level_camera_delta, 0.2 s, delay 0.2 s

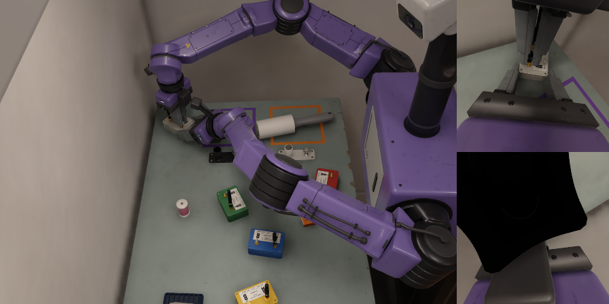R -215 956 947, 0 100 0, -55 0 -84, 8. L -193 993 944, -67 55 51, 61 0 79, 54. Base. Camera 1815, -6 76 65, 100 8 0

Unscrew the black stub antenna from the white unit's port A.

R500500500500547500515 L500500501500500500490 B500500500
